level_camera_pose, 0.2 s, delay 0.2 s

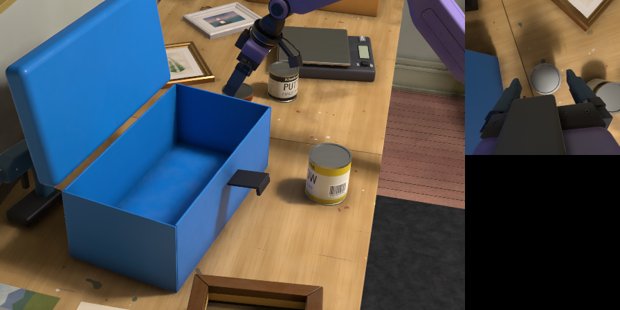R 35 860 1531, -40 90 15, 36 0 93, 94. Camera 1864, 1 57 82, 100 -2 0
R509715633460590515536500593094

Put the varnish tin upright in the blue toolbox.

R508720634460590515536500593094
